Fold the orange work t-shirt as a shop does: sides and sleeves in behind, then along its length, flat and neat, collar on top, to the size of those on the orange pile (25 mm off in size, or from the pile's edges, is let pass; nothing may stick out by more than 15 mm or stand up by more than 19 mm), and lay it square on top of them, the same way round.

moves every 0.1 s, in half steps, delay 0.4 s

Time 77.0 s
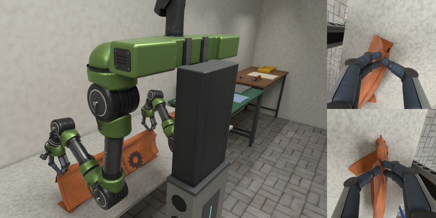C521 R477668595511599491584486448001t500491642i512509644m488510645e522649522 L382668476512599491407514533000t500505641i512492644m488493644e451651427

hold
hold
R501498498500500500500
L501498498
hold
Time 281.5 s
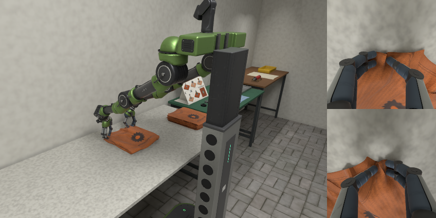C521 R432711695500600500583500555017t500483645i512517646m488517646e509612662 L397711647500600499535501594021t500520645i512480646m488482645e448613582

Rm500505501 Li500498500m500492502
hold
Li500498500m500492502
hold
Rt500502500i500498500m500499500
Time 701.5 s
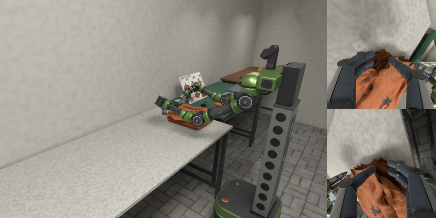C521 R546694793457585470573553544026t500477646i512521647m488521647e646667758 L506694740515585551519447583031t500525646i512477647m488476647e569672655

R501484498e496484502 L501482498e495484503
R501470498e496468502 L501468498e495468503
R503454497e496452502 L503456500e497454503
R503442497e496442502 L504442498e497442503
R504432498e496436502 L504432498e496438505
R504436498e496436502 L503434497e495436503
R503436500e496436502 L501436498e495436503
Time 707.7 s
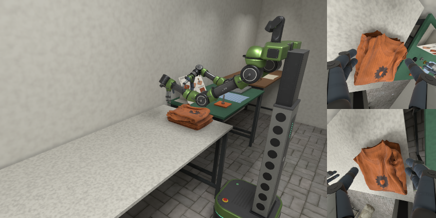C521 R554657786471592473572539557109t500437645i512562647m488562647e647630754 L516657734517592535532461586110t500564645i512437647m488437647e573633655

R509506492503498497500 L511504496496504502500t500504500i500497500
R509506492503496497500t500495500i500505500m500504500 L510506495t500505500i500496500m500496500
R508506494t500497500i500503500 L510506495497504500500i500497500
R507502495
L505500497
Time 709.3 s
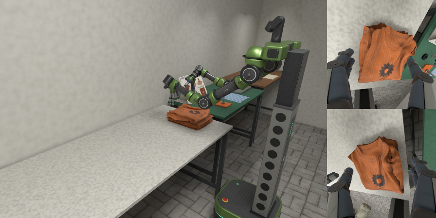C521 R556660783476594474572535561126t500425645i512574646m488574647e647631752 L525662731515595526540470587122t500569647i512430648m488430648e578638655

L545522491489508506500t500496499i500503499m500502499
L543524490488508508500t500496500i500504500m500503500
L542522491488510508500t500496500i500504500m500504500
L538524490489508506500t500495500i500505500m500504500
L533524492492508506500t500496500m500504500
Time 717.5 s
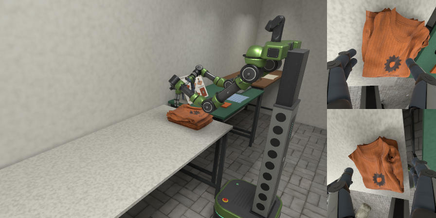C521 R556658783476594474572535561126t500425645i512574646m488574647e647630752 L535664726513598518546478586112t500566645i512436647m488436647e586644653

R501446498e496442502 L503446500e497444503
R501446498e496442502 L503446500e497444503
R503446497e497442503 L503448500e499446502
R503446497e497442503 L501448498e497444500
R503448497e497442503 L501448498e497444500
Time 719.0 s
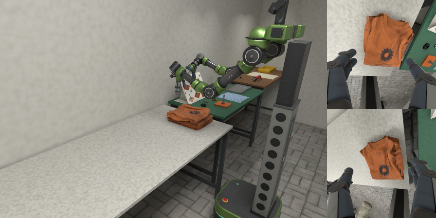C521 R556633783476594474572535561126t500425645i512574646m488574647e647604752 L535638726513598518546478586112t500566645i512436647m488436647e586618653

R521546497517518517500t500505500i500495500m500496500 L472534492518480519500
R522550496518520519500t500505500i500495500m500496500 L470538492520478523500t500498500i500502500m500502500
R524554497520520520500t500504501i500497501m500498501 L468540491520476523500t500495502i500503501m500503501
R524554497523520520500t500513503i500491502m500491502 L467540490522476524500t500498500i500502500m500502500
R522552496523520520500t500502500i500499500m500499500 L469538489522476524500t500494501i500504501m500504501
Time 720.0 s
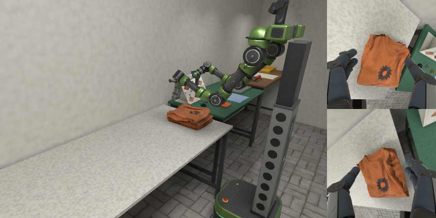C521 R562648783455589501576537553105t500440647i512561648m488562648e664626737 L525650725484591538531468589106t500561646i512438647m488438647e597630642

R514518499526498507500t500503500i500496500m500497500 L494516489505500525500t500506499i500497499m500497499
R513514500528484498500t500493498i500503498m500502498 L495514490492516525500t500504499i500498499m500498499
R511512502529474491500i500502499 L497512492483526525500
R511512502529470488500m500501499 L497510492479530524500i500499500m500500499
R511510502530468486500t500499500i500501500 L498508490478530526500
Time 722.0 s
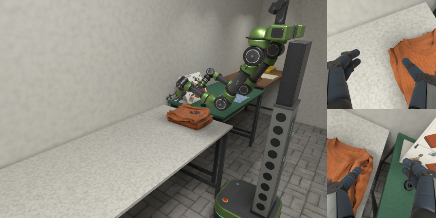C521 R571660786448576539526471592092t500445646i512554647m488555647e672633728 L519660718447576538580529553095t500556645i512444646m488444646e604633639

R508504499532466485500 L506504490475532526500t500495500i500503500m500504500
R508504499530468486500 L506504490476532524500t500499500i500501500m500502500
R508502499522478490500 L505502491483522517500m500501500
hold
hold
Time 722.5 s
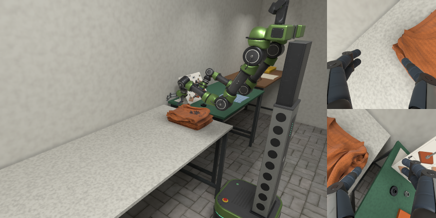C521 R572661786445572543500448585091t500445645i512553647m488554647e671633727 L520662716442571539581552526092t500555645i512446646m488445646e605634639

hold
hold
R503504500511488496500t500503500i500498500m500498500 L503502497494512510500t500499500
R504506501521478491500t500506500i500495500m500496500 L502504494486522519500i500501500m500501500
R507508501529470488500t500503500i500498500m500498500 L505506491479530524500
R511508499532468485500 L506506490476532527500t500499500
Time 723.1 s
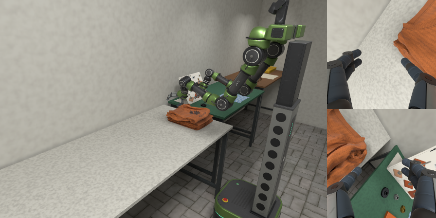C521 R573662786444569545487439578091t500445645i512553647m488554647e671633726 L520662715440570540578561511090t500554645i512447647m488447646e606634639

R513508498533466486500t500498500i500501500 L506506490476532527500t500499500i500501500m500501500
R513508498533466486500t500499500 L508508488476534527500
R513508498533468486500 L508508488476532527500t500495500i500504500m500504500
R513510498530468486500i500499500 L509510487478534526500t500499500i500501500m500501500
R515510495528464489500t500504500i500496500m500497500 L509510487483536522500t500495500i500504500m500505500
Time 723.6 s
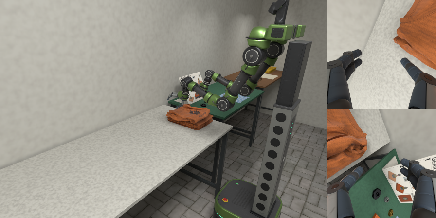C521 R574663787441566546470429563085t500449645i512550647m488551647e672634725 L520663714438566542569572491088t500553645i512448647m488448646e608635639

R518510494521460494500t500503500i500497500 L512512484487538518500t500499500i500501500m500501500
R525510493518458497500t500506500i500496500m500496500 L515512479491540516500t500495500i500503500m500504500
R530512489514458499500t500512500i500491500m500491500 L519512474495542515500t500499500i500501500m500501500
R536512486513456500500t500502500i500498500m500498500 L525514471497544513500t500496500i500504500m500504500
R540514482513456500500i500499500m500499500 L529512470497544513500t500499500m500502500
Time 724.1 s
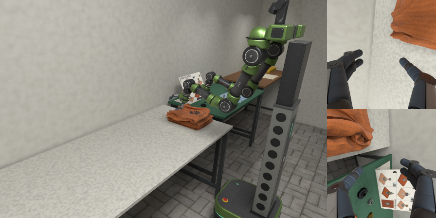C521 R576665786435561544450421536082t500450645i512549647m488550647e675635722 L522665711438561549549579464081t500549645i512451647m488451646e612637637

R542514478511456502500t500496500i500502500m500501500 L533514468495544512500t500496500m500503500
R544516477513458500500t500499500i500499500m500499500 L536516465495544512500t500499500i500501500m500501500
R545516475513458500500t500501500i500499500 L537516463498544511500t500496500i500503500m500504500
R546518474513458500500t500502500i500498500m500497500 L537518463498542511500t500499500m500503500
R545518475511458502500t500505500i500496500m500496500 L539520465498542511500t500496500i500503500m500503500
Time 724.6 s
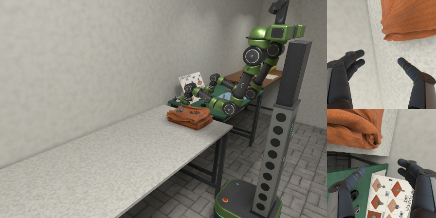C521 R582668783423558528442419510072t500455646i512544647m488545647e682638719 L526668707449557564527581449074t500546645i512454647m488454646e617639630

R545520475510458501500t500503500i500497500m500497500 L537520466495542512500t500499500i500503500m500502500
R544522477511458499500t500505500i500496500m500496500 L537522466495540512500t500496500i500503500m500503500
R541522477511460499500t500510498i500492499m500492499 L535522469496540510500t500499500
R538524477513460500500t500502500i500498500m500498500 L532524472498540511500t500496500i500503500m500503500
R534524479511462502500i500499500m500499500 L529524472498540511500t500499500i500501500m500501500
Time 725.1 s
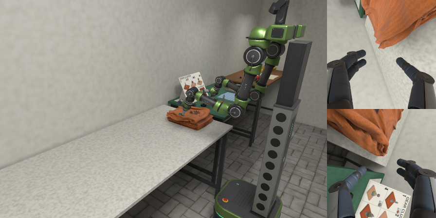C521 R591672778417556508444419485067t500457646i512542647m488542647e691641714 L534672700467556576503581442067t500542645i512458647m488458646e624641623

R530528481508462507500i500502501 L528528477502536510500t500496500i500503500m500503500
R526532483502464510500t500499500i500500501 L524532478508534507500t500499500i500501500m500500501
R522540484498466514500 L522540484513532503500t500496500i500503500m500503500
R519546484496468517500 L522548487518532500500t500499500i500501500m500501500
R516552485493470520500t500504500i500497499m500497500 L519554490521530500500t500496500i500503500m500503500
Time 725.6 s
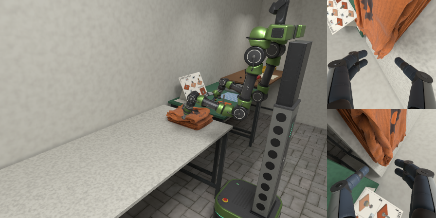C521 R600678772418555486453421461059t500461645i512538646m488538647e697642711 L542678693488555583477579444061t500539645i512461647m488461646e630642619

R515552486493474520500t500501500i500499499m500499500 L518552492521528500500t500501500i500501500m500501500
R510538488495482515500t500505499i500496499m500496499 L514538493516520500500i500501500m500501500
Rt500499500i500501500m500499500
Rt500499500i500501500
Rm500501501
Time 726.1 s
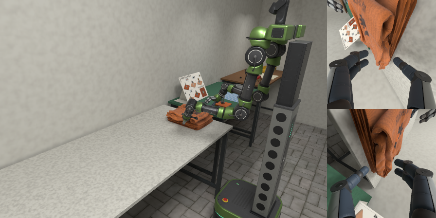C521 R603686769417546467471415455056t500463645i512536647m488537647e698642711 L546687691506546589466584459055t500535645i512463647m488463647e630642618

Rm500501500
hold
R500500497502498501500m500501500 L502498501499500502500t500501500
R501500493504496501500 L506498502500502506500
R499500489507496504500 L509498505502504507500
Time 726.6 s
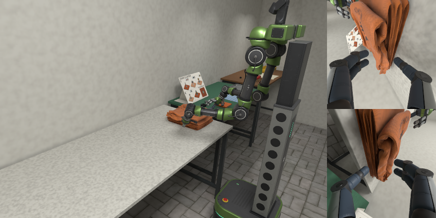C521 R604690768417541461478414455056t500463645i512536646m488536647e698642712 L548690690512541591463586466056t500537645i512464647m488464647e629642618

R502500486507494504500 L513500506502506510500
R500498484509494505500t500499500i500501500m500501500 L513500506502506510500t500501500i500499500m500499500
R500498484509494505500 L516500506501506508500
R499500483509494505500 L513500506501506508500
R499500483509494505500 L513500506502506510500
R500500484509494505500 L510500506502506510500
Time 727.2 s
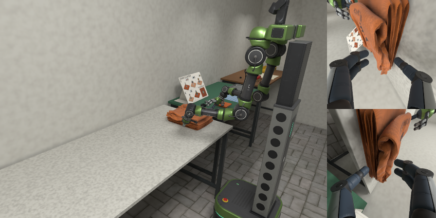C521 R604690767418541461480415451056t500463645i512536646m488536647e698642711 L549690691512541591460585467057t500538645i512464647m488464647e630642618

R499498486509494505500t500499500i500501500 L512498508502506510500m500499500
R500500484509494505500 L513498506502506510500
R499500486509494505500 L513498506502506510500
R500500484509494505500 L513500506501506511500
R497500485509492505500t500499500i500501500m500501500 L512500508501508511500t500501500i500499500m500499500
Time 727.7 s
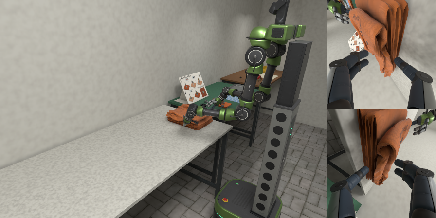C521 R604691763418541460486418445057t500462645i512537646m488537647e700642709 L551691693513541590452583470058t500538645i512463647m488463647e633642617

R497500485510492506500 L512500508502508513500
R497500485510492506500 L512500508502508513500
R497500485510492506500t500499500i500501500m500501500 L512500508502508513500t500501500i500499500m500499500
R497498485510492506500 L513500509502508513500
R497498485513492506500m500501500 L513498509502508513500t500501500i500499500
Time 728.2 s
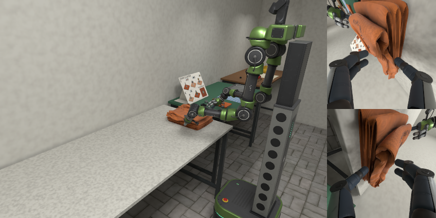C521 R603691760419541458492421439059t500461645i512538646m488537647e702642706 L554691695514541590444578473059t500539645i512463647m488462647e635642616

R496498486513492506500 L513498509502508513500
R495500485510494506500 L511498509504506511500
R493500486506496505500 L511500509503504508500
R495500485505498504500 L511500509
R495500488 L512500510502500504500
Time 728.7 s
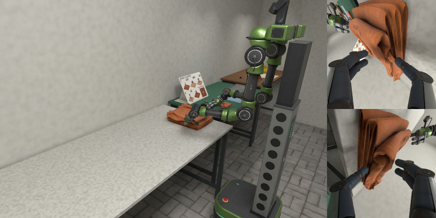C521 R602691757419541457498426433060t500460645i512538646m488538647e703642705 L556691697516541590436574477061t500539645i512462647m488462647e636642616

R496500486503500503500 L512500510
R493500486 L511500509503500503500
R493500486502500504500 L511500509503500503500
R493500486502500504500 L511500509
R493500486502500504500 L511500512502500504500
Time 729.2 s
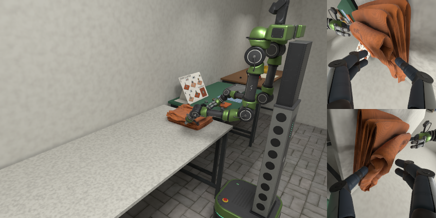C521 R601691754419541457503430429061t500460645i512538646m488538647e704642703 L558691699516541590432570481061t500540645i512462646m488462647e638642615

R493500486 L511498512
R493498486503500503500 L512500510502500504500
R493498486503500503500 L511500509503500503500
R493500486502500504500 L512500510503500503500
R503500503500500500500t500500501 L498498496500500500500
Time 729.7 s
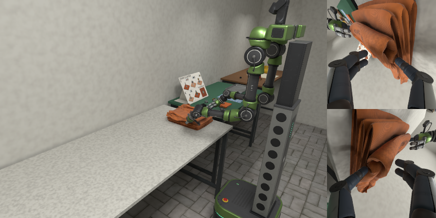C521 R599691752419539457504431428061t500460645i512538646m488538647e705642702 L560691701515540591430569482061t500540645i512462646m488462647e639642614

L494498492500500500500
R506500505500500500500t500500501
R503498500
hold
hold
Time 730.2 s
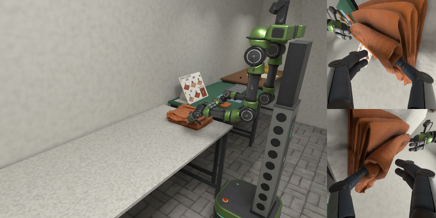C521 R598691750418539458505432427061t500460645i512538646m488538647e706642701 L562691703515539591429568482061t500540645i512462646m488462647e640642614

Rt500500499
R501498496501498498500 L503498500497502503500
R498496493504498495500 L504496501495502503500
R497494492505496494500 L506496502492504503500
R495494490505496494500 L506496502492504503500
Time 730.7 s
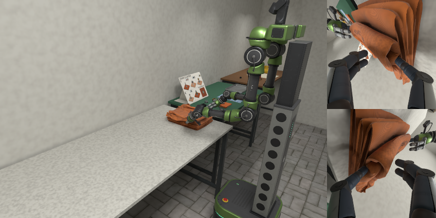C521 R599691751418539458505432427061t500460646i512538646m488538647e706642701 L561691702515539591429568482061t500540645i512462646m488462647e640642614

R496496489 L506496502
R496498489 L506498505
R496498489 L508498507
R495498490t500501500 L509500508502500501500
R495498490 L509498508
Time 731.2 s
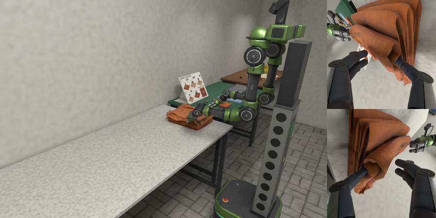C521 R598691750420542458505434425061t500460645i512538646m488538647e706642701 L562691703516543589427566481061t500540645i512462646m488462647e640642614

R495500490502500501500 L508498509
R495500490 L508498509
R495500490 L508500509
R495498490 L509500508
R495498490 L508500507t500499500
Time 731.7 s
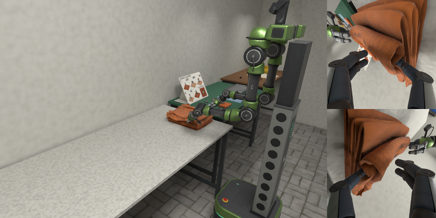C521 R597690748420543457504434425061t500460645i512538646m488538647e706642701 L563691704515543589427565481061t500540645i512462646m488462647e640642614

R495498490 L508498507502500501500
R496500489 L508498507
R496500489 L509498508
R495500490500500503500 L509500508
R495498490 L509500508
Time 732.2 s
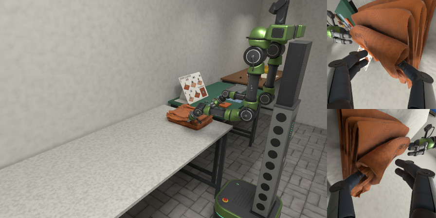C521 R595690746420543458505435425061t500460645i512538646m488538647e706642701 L564691706515543589427565481061t500540645i512462646m488462647e640642613

R495498490 L508500507
hold
hold
Rt500501501
hold
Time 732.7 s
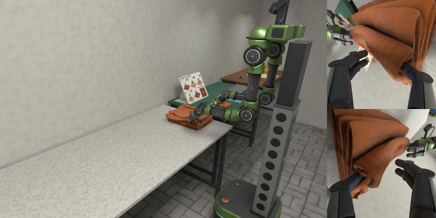C521 R594691744420542458505435424061t500460645i512538646m488538647e707642701 L566691708515543589426565481061t500539645i512462646m488462647e640642613

hold
hold
hold
Rt500500499
hold
Lt500499501
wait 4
Lt500500499
hold
hold
hold
